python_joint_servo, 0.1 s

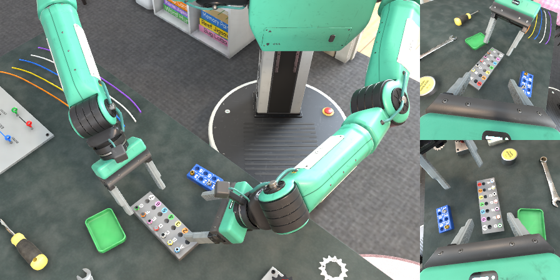R joints -43 115 29 102 -54 39 -34, 619 -399 59, 40 42 -81, 71 -70 -1, 79. L joints 77 -17 -54 34 -85 78 -67, 674 -274 77, -24 -73 -64, -95 32 -1, 89. Torso joints 414. Camera 1071 -228 861, -60 -3 -80, -2 100 -2
right.servo_j([-0.754, 2.003, 0.505, 1.774, -0.951, 0.672, -0.587])
right.gripper.move(0.079)
left.servo_j([1.348, -0.294, -0.939, 0.594, -1.489, 1.359, -1.162])
left.gripper.move(0.089)
torso.move(0.414)

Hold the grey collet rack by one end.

right.servo_j([-0.811, 2.015, 0.509, 1.766, -0.943, 0.622, -0.609])
right.gripper.move(0.076)
